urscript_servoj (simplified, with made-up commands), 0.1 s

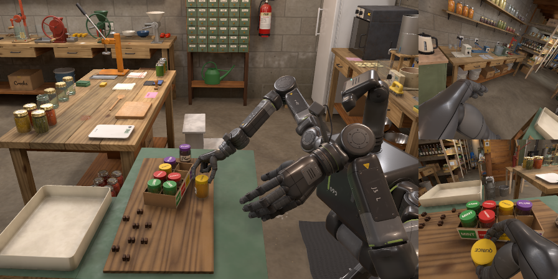R joints 34 112 -59 125 23 -17 136, 402 -443 95, 44 48 -76, 73 -68 -1, 49, tips 14 14 124, 24 77 126, 6 77 125, -10 40 62, -21 40 55. L joints 96 41 -37 119 54 -109 113, 481 171 446, 57 -57 -59, -73 -68 -5, 96, tips 15 12 123, 21 -106 124, 4 -106 125, -13 -107 122, -28 -104 102. Torso joints 261. Base. Camera 789 739 871, -30 -85 -43, -94 33 0
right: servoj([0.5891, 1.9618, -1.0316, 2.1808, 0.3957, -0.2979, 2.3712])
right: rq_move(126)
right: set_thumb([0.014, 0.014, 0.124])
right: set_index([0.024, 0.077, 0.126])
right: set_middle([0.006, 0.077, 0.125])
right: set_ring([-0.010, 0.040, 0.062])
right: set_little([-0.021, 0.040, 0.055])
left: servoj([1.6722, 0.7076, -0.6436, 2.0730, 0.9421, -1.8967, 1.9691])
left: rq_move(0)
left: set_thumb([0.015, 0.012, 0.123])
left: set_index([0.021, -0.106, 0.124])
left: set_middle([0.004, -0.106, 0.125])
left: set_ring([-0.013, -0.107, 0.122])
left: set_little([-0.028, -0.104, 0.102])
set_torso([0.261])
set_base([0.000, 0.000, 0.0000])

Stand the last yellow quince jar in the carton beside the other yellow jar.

right: servoj([0.5139, 2.0521, -0.8939, 2.2297, 0.5076, -0.3572, 2.4076])
right: rq_move(165)
right: set_thumb([0.017, 0.043, 0.117])
right: set_index([0.023, 0.062, 0.123])
right: set_middle([0.006, 0.064, 0.122])
right: set_ring([-0.010, 0.040, 0.059])
right: set_little([-0.021, 0.040, 0.053])
left: servoj([1.6698, 0.7107, -0.6416, 2.0744, 0.9433, -1.8951, 1.9685])
